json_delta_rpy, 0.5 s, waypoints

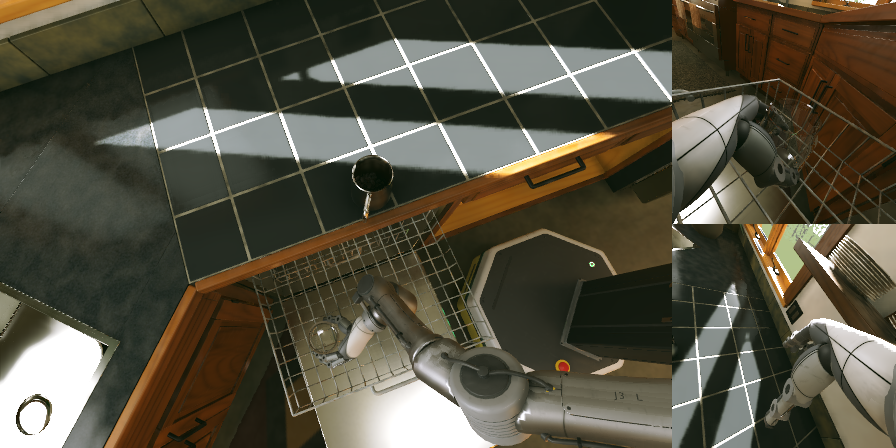R 648 -198 1320, 0 0 -100, 100 0 0, 104, tips 9 -10 133, 25 112 135, 7 113 135, -11 113 131. L 680 430 636, 73 19 -66, 25 -97 1, 67, tips 12 -10 134, 26 -91 135, 7 -95 135, -11 -92 132. Camera 605 376 1618, 17 -23 -96, -91 -42 -6

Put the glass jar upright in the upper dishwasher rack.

{"right": {"position": {"x": -0.7, "y": -0.4, "z": 0.1}, "rotation": {"roll": 0.0, "pitch": -0.1, "yaw": 0.0}}, "left": {"position": {"x": -0.2, "y": -0.2, "z": -4.0}, "rotation": {"roll": 0.0, "pitch": 0.2, "yaw": 0.1}, "grip": 0.51, "thumb": {"thumb_x": 0.5, "thumb_y": -12.0, "thumb_z": -1.0}, "index": {"index_x": -0.2, "index_y": 6.6, "index_z": 0.0}, "middle": {"middle_x": 0.1, "middle_y": 4.6, "middle_z": -0.1}, "ring": {"ring_x": 0.1, "ring_y": 2.1, "ring_z": -0.1}}}
